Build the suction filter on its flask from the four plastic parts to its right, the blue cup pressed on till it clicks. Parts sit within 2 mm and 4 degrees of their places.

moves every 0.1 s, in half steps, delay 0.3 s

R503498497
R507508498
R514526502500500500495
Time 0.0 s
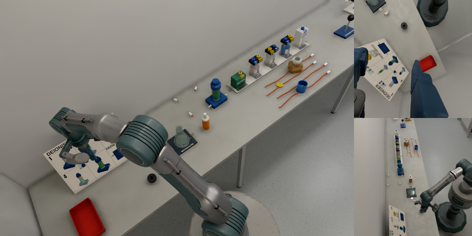C552 R377731386500600500478500402090e457640342

R524550506
R533574509500500500495
R539590511
R543596512501500501496
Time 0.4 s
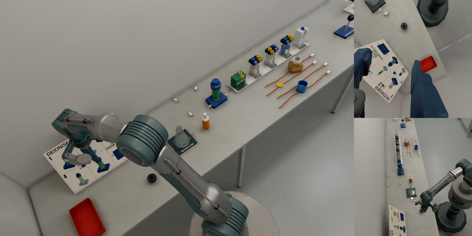C552 R380737387500600500478500402085e457640343

R543598512
R544598511500500500496
R543598512
R543598512
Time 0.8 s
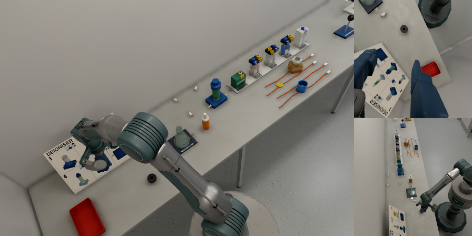C552 R388757390500600500478500402076e456642346

R543598512
R543598512
R543598512
R543598512
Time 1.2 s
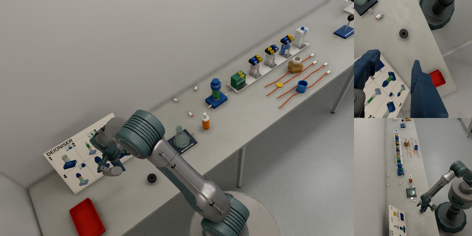C552 R396778393500600500478500402072e452648353

R544598511
R543596512
R541590511
R536582511
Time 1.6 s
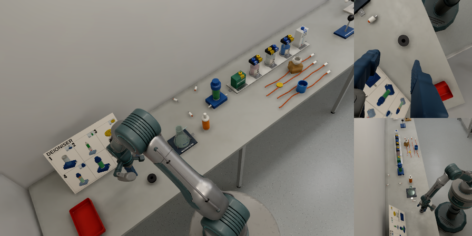C552 R405799396500600499478500402072e447657362

R531570507
R524554506
R519536504
R511522502
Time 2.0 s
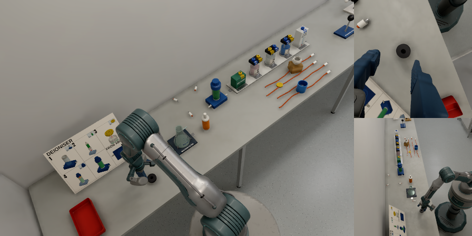C552 R412817399500600499479499402072e444667371

R507510498
hold
hold
R501498499
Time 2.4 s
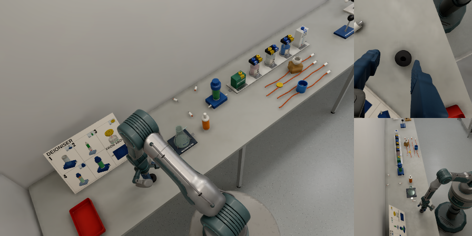C552 R415823399500600500478500402072e442672373

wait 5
R503494497
hold
hold
hold
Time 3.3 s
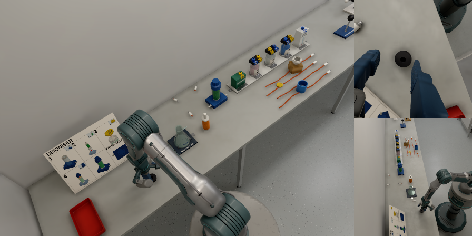C552 R415824399500600500478500402072e443671373

hold
R501496496
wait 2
R501498499
hold
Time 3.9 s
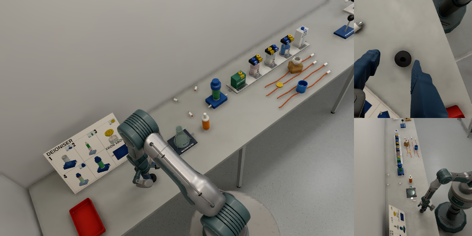C552 R415823399500600500478500402072e443671373

R501502499501500501497
R496518499
R491536498
R490550499
R493550502500500500492
R499540504
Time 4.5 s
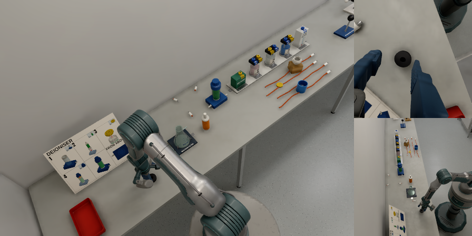C552 R414826399500600500478500402069e441675374

R500526506
R503512503
hold
hold
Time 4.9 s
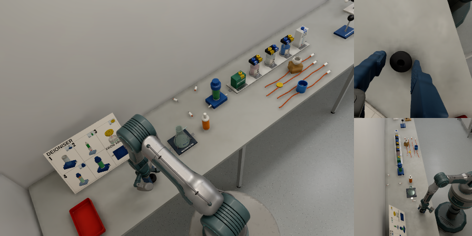C552 R413836400500600500479500402061e438683377

hold
R500498497501500501486
hold
hold
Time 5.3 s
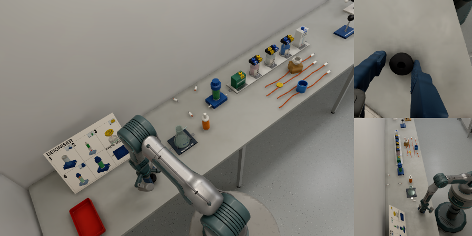C552 R413837400500600500478500402061e438683377

hold
R501498499500502500496
hold
R503496497500500500500
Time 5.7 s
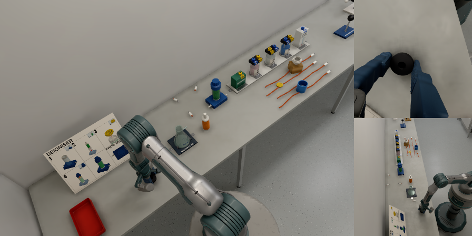C552 R413837400500600500479500402050e438683377

hold
hold
R501478501
R504458504
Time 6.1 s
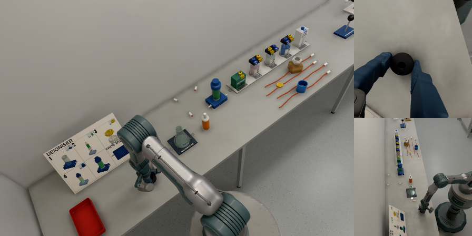C552 R413837400500600500478500402050e438683377

R515434522
R526424540
R535420560
R539426569
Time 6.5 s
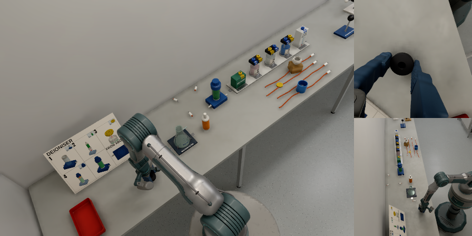C552 R414830402500600501478500402050e441677376

R543430575
R543432578
R545436577
R547438579
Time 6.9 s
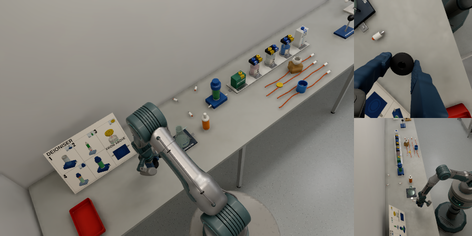C552 R422814416499600500478500402050e453667379

R548440580
R547440582
R547444582
R547448582
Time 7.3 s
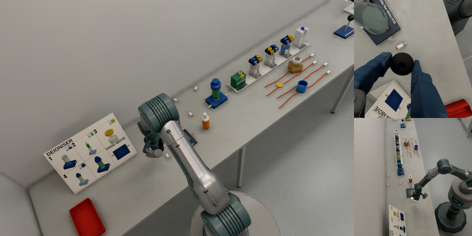C552 R431802433499600500478500402050e463662383

R545460577
R541470571
R533482558
R527488544
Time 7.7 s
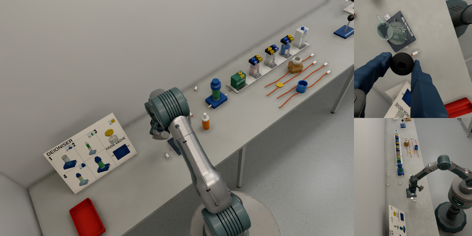C552 R441792450499600500478500402050e472662387

R518496528
R510498515
R506498505
hold
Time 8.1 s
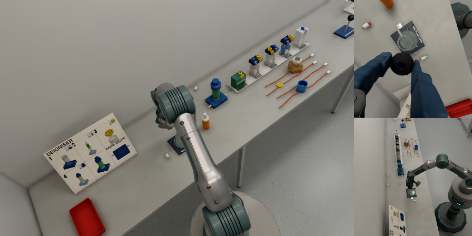C552 R447790460500600500478500402050e475665391

hold
hold
R501496499
hold
hold
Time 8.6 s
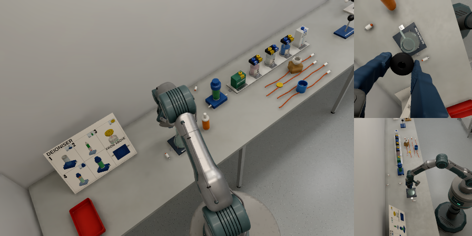C552 R447790461500600500478500402050e475666392

hold
R506500497
R510504495
R518510495
R525514493
R532520492
R532522492
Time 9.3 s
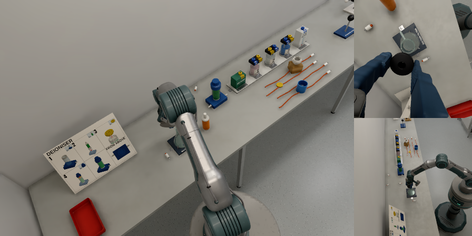C552 R449791461500600500478500402050e476666392

R527522492
R517522494
R508520497
R503518497
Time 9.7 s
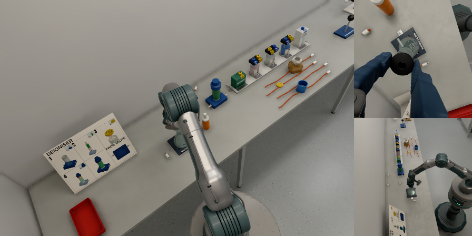C552 R455796460500600500478500402050e478667394

R503518497
R501522496
R501520499
R501516499
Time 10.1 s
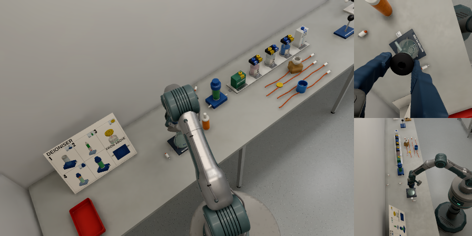C552 R456801460500600500478500402050e478669395

hold
hold
hold
R500498497500500500514
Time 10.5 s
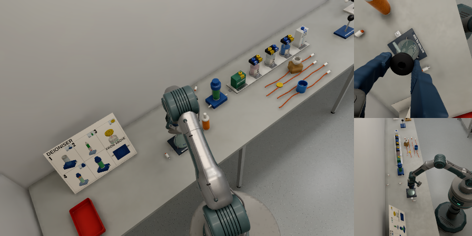C552 R456804460500600500478500402050e478671397

hold
hold
R503498497
hold
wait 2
